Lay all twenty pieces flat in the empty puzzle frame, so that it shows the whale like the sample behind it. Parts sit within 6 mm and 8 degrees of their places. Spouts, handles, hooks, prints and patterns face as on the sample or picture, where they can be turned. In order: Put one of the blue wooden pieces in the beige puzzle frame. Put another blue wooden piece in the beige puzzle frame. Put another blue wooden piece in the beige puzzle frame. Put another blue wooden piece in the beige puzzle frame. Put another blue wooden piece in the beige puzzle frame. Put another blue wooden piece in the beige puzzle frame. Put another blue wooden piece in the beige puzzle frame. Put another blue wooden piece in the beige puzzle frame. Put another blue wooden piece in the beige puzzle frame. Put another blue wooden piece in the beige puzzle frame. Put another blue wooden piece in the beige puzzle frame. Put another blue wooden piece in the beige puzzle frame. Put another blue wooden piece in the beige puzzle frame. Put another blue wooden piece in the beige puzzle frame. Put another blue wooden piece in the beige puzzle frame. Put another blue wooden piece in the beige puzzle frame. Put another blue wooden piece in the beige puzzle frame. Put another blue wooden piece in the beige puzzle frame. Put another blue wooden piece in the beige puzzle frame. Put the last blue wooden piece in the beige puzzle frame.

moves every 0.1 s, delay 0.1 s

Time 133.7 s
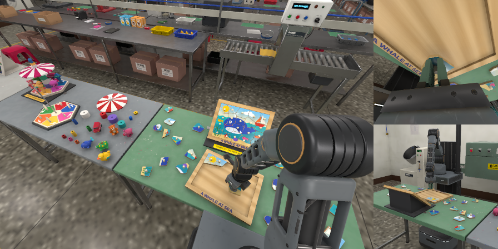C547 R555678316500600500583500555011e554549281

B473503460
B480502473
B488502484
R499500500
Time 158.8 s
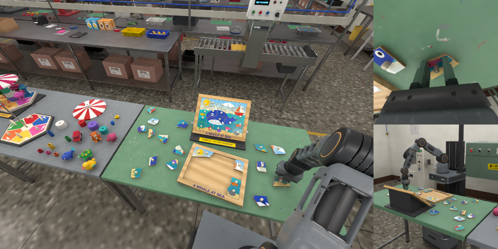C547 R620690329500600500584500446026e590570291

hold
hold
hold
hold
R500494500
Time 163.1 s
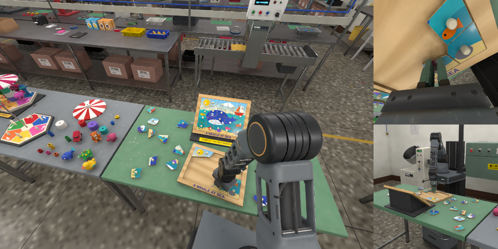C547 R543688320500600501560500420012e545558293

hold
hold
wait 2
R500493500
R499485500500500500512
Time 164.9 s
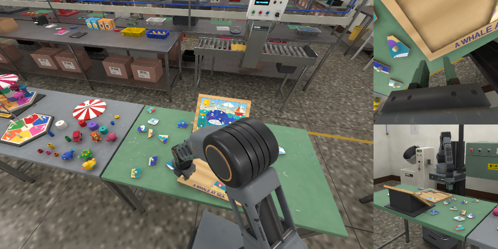C547 R495676328500600500577500436034e522558285

R444500511500492501500
R445500510500492501500
R445500510500493501500
R444500510500493501500
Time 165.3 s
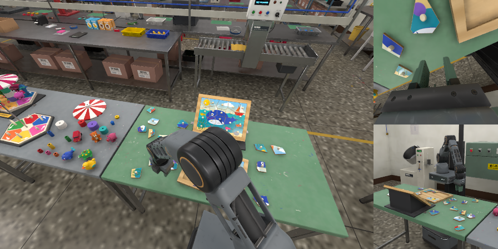C547 R470676333501600500584499445034e510566286

R444502510500493500500
R446503510500492500500
R456507508500492501500
R467510507500493501500
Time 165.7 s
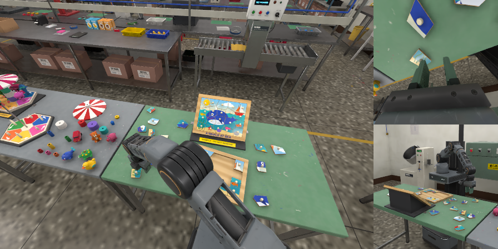C547 R446676337501600500589499455034e499581288

R481510504501495501500
R492508502501496501500
R498504501
hold
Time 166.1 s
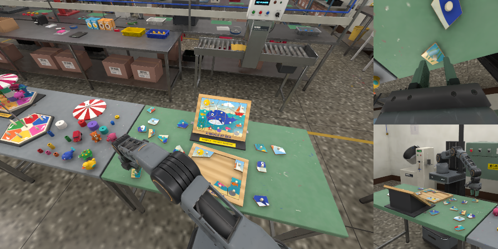C547 R436680339500600500593500463034e494592289

R500500501500500500500
R500500500
hold
R500501500
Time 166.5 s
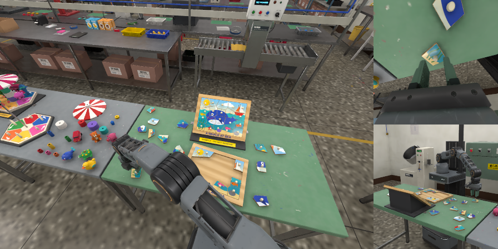C547 R436680339500600500593500463034e494593289

R500506500
R499511501
R499515501
R499516500
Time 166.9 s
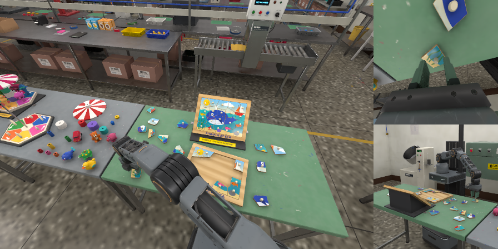C547 R436684339500600500593500463034e493595289

R499515500
R500513500500500500486
R500509500
R500505500
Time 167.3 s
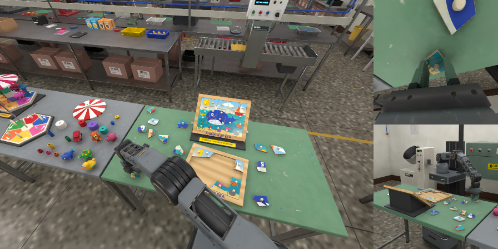C547 R436690339500600500593500463034e492600290

hold
hold
R500500500500500500480
hold
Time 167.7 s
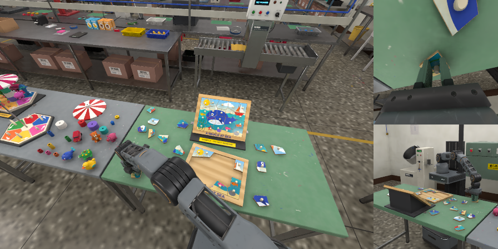C547 R436691339500600500593500463016e492601290

hold
hold
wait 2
R500493500
R501486500500499500500
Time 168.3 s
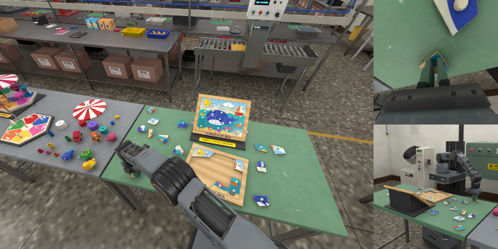C547 R436690339500600500593500463011e492600290

R505478499500495500500
R512474499500491500500
R526473499500486500500
R540476498500482500500
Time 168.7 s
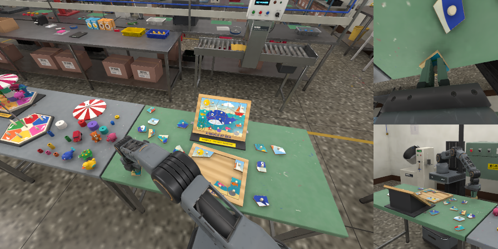C547 R439681339500600500596500473011e494592289

R550485497500481500500
R554494497499481499500
R556499497499481499500
R557500497500480500500
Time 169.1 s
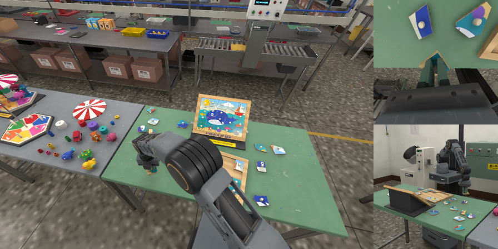C547 R461676338500600500600500501011e504574288

R557500496500480500500
R556500497500481499500
R556502497500481499500
R555504497500480499500
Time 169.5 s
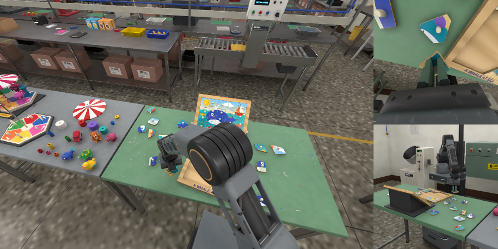C547 R486676336500600500595500530011e516564288

R545508497500480499500
R532511498500481500500
R518511500500485500500
R509509500500490499500
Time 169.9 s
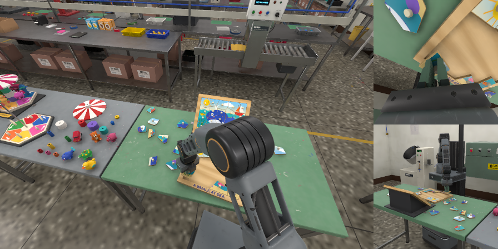C547 R503679335500600500583500556011e525560290

R503505500500495499500
hold
hold
R499506500
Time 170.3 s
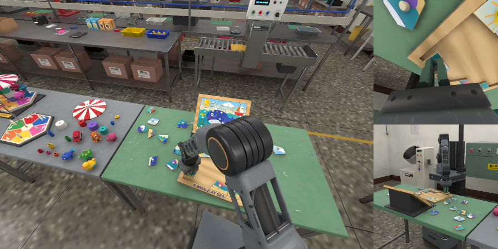C547 R504681335500600500579500562011e525561291

R499512500
R500511501
R500508501
R500506500
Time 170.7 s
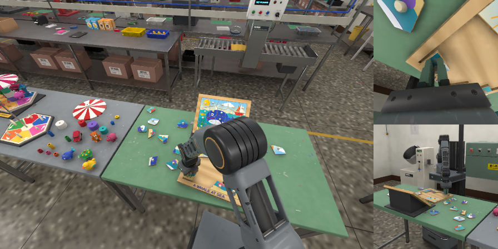C547 R504685335500600500579500561011e524564293

R499505500
R498505499
R498505499
R498504499
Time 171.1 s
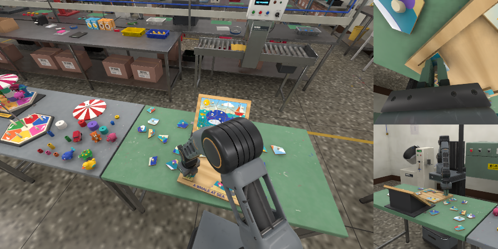C547 R503688335500600500579500561011e523565294

R499504500
hold
hold
R500501501500500501511
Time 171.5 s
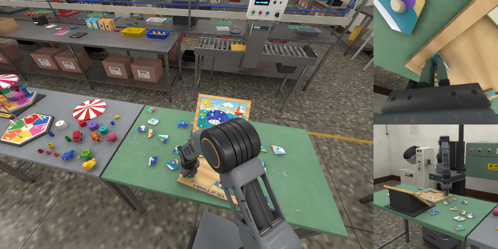C547 R503689335501600500579500561011e523566295

hold
hold
hold
hold
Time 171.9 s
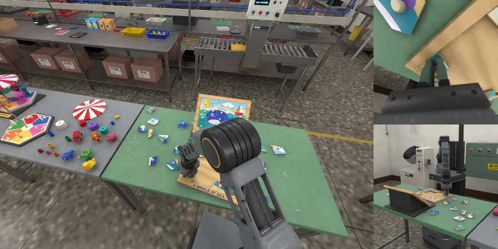C547 R503689335500600500579500562014e523566295

R500501500
hold
hold
R500492500
R501484500500501500512
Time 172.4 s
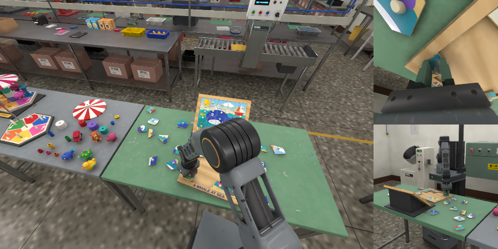C547 R503689335500600500579500561022e523566295

R505478502500505500500
R513477504500510500500
R526478509500516500500
R539482515500520500500
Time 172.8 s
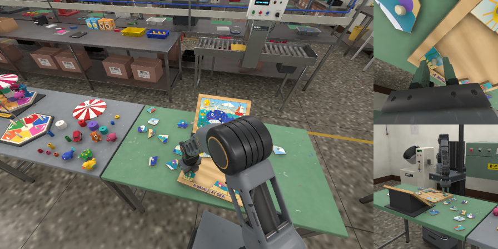C547 R506681336500600500583500555034e526561291

R547490519500521500500
R550497519500521499500
R551499520500522499500
R551500520500522500500
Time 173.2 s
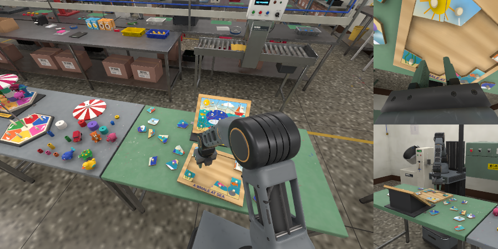C547 R525676343500600500596500527034e537558293

R551500520500522500500
R551500520500522499500
R551500520500521499500
R551500520500521500500
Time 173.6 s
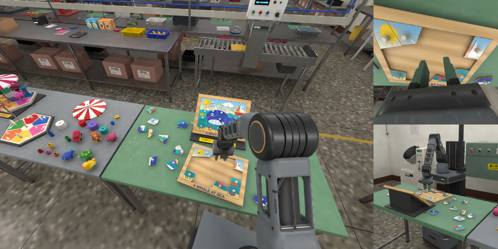C547 R547676352500600500600500494034e549561297

R551500520500521500500
R551500520500522499500
R551500520500522499500
R551500520500521500500
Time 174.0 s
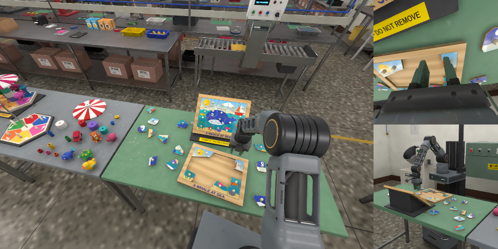C547 R569676361500600500592500462034e560566301

R551500520501521500500
R551500519501521499500
R551501519500522499500
R549503519500522500500
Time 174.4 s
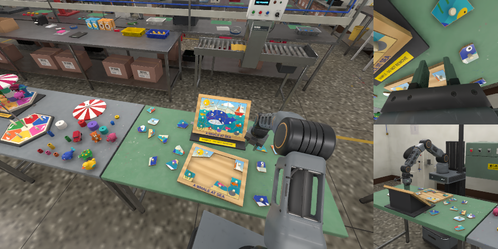C547 R592676369500600500575500434034e571575304

R540507516500521500500
R530509512500520499500
R518509508501516499500
R508508504501511500500
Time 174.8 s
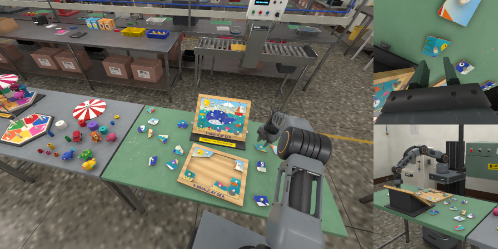C547 R610678376500600499550499414034e580588308

R502504501500506500500
hold
hold
R500500500
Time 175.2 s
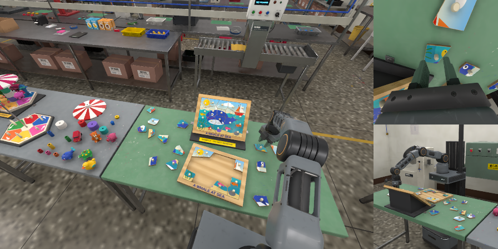C547 R612680377500600500541500409034e581592308

R500501500
R501506500
R502512500
R502516501
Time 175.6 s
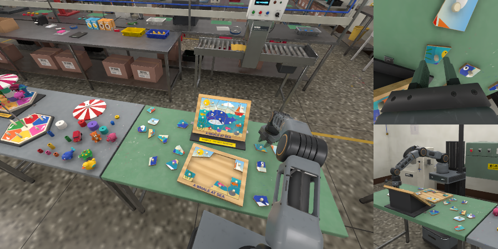C547 R612682377500600500541500409034e581592309

R501517501
R501515501
R501512500500500500486
R501508500
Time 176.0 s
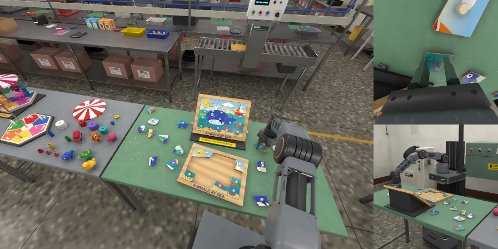C547 R613689378500600500541500409034e582598310

R500505500
hold
hold
R500500500500500500480
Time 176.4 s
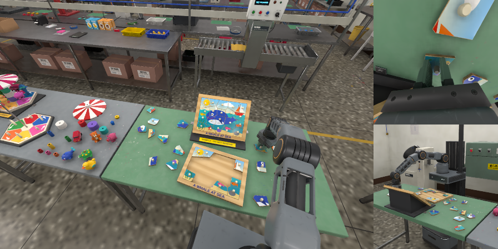C547 R613691378500600500541500409020e582600310

hold
hold
hold
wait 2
R500494499
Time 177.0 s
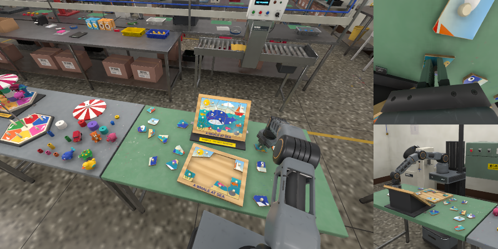C547 R613691378500600500541500409011e582600310

R499487499500499500500
R496479498501493500500
R491475495500485500500
R480474488500477500500
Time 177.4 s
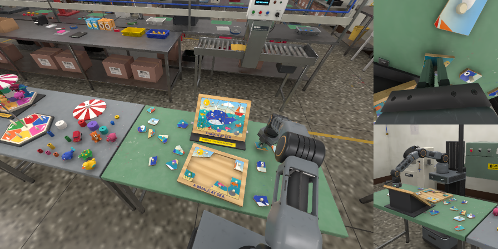C547 R611684377500600500548500412011e581595309

R468477481500471500500
R460484477500469500500
R455493476499468500500
R453499477499468500500
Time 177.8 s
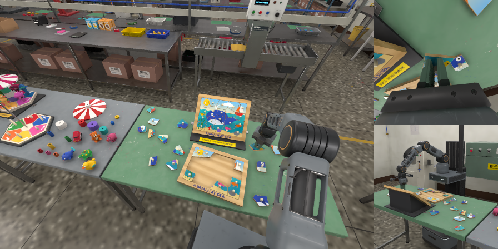C547 R597676369500600501580500440011e575577305

R452500478499468500500
R451500480500469501500
R451500481500469501500
R451500482499468500500
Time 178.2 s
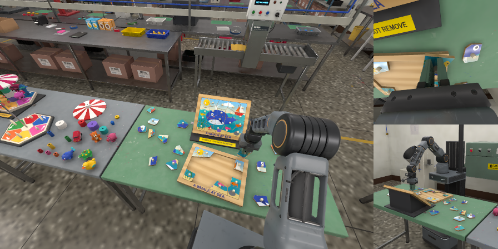C547 R576676359500600501599500484011e565567300

R450500484499468500500
R449500485500469500500
R449500486500469501500
R449500488500468501500
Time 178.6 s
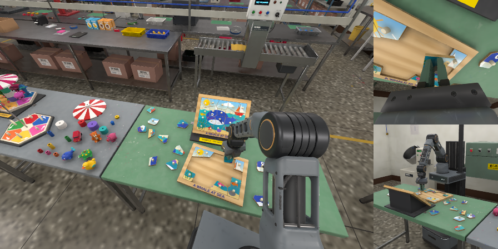C547 R554676352501600500595499532011e553561297

R449500490500468500500
R448500491500469500500
R448500493500469501500
R448501494499469501500
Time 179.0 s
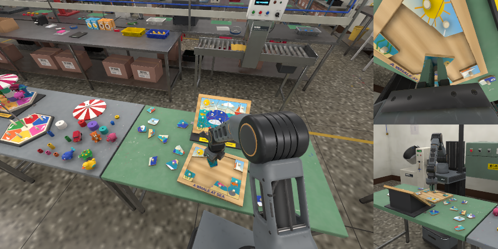C547 R531676348501600500569499573011e542560295

R450504496499469500500
R458508497500469500500
R469511498500470501500
R483510499500476501500
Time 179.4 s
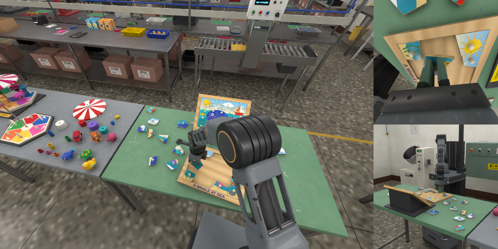C547 R511678346501600500528500596011e531562295

R493508500500483501500
R498504500500491500500
R500501500
hold
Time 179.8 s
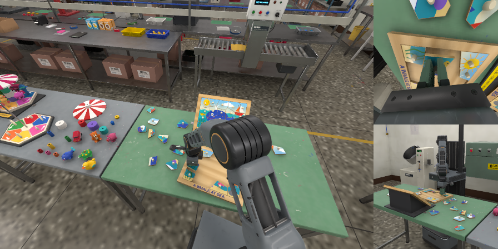C547 R508681346500600500506500600011e528565296

hold
R501506500
R500511500
R500511501
R500508501
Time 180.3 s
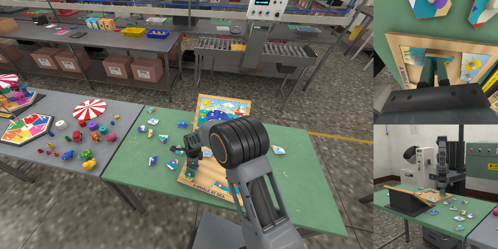C547 R508684346500600499507501600011e527567297

R500506500
R500505500
R499505499
R498505499
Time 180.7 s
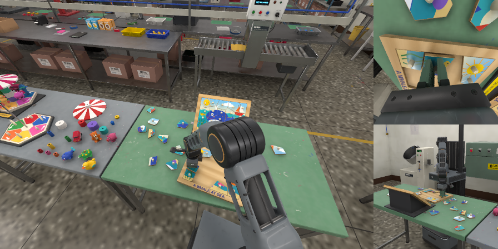C547 R508687346500600500507500600011e527569299

R498505499
R499504500
R499502500
hold
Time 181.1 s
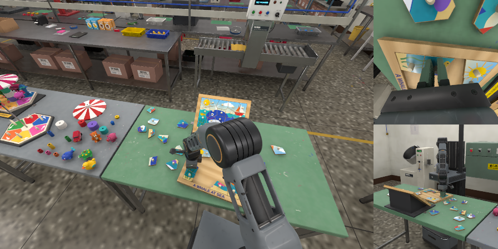C547 R507689346500600500507500600011e526570299

hold
R500501500501500500511
hold
R500501500500500500500
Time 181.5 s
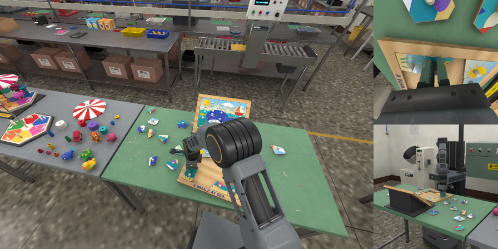C547 R507689346501600500507500600011e526570299

hold
hold
hold
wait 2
R500493500
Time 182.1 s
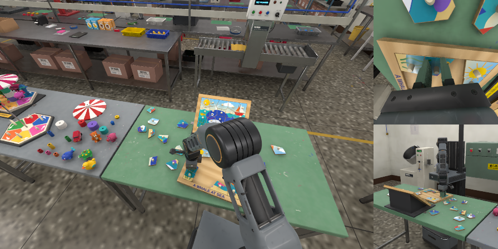C547 R507689346501600500507500600022e526570299

R500484500500500500512
R500476500
R500469500
R500459499
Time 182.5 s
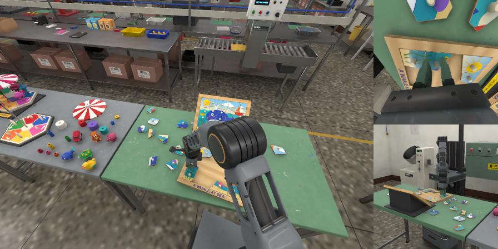C547 R507683346500600500507500600023e527566297

R500453499
R500456500
R500464500
R500476500
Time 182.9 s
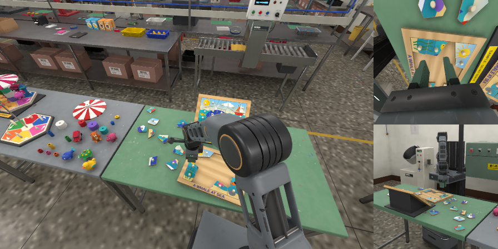C547 R507664346500600500507499600034e531556288

R500487500
R500495501
hold
hold
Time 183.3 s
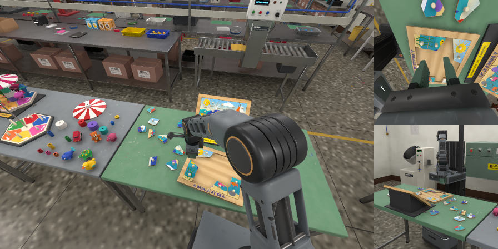C547 R507657346501600500507500600034e532553285

hold
B500500502
B501500508
B502500517
B502500527
